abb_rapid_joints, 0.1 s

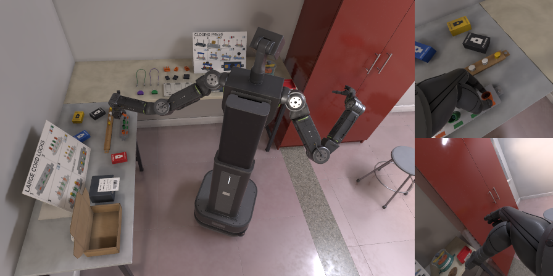R joints -29 34 72 128 90 -64 55, 345 -459 367, 66 68 -32, 72 -70 1, 81, tips 13 -10 103, 18 89 104, 3 90 105, -11 90 102, -24 88 86. L joints -40 43 88 45 56 -74 33, -6 763 58, 55 -29 -78, 32 -79 52, 3, tips 13 -28 104, 13 -50 105, 6 -37 56, -8 -35 50, -18 -34 46. Torso joints 794. Base. Camera -1031 -50 1309, 63 15 -77, 30 -95 6
T_ROB_R: MoveAbsJ [-29.4,34.2,71.7,127.6,90.5,-63.9,54.6], vmax, fine, tool0;
T_ROB_R: g_MoveTo 80.6;
T_ROB_R: Set_thumb [12.5,-10.4,103.3];
T_ROB_R: Set_index [17.8,89.0,104.3];
T_ROB_R: Set_middle [3.3,89.6,105.3];
T_ROB_R: Set_ring [-10.6,89.9,102.2];
T_ROB_R: Set_little [-23.6,87.9,85.8];
T_ROB_L: MoveAbsJ [-39.8,43.0,88.3,45.0,55.8,-73.9,32.6], vmax, fine, tool0;
T_ROB_L: g_MoveTo 3.3;
T_ROB_L: Set_thumb [12.8,-27.9,103.9];
T_ROB_L: Set_index [13.1,-50.5,105.0];
T_ROB_L: Set_middle [5.5,-37.2,56.0];
T_ROB_L: Set_ring [-8.2,-35.2,50.2];
T_ROB_L: Set_little [-17.6,-33.5,45.7];
Set_torso [794.3];
Set_base [0.0,0.0,0.0];

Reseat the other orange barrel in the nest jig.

T_ROB_L: MoveAbsJ [-41.4,38.2,84.0,56.2,52.5,-69.9,38.7], vmax, fine, tool0;
T_ROB_L: g_MoveTo 0.0;
T_ROB_L: Set_thumb [13.3,-31.1,103.1];
T_ROB_L: Set_index [13.3,-47.2,103.8];
T_ROB_L: Set_middle [5.5,-37.1,55.8];
T_ROB_L: Set_ring [-8.2,-35.2,50.1];
T_ROB_L: Set_little [-17.3,-33.5,45.9];
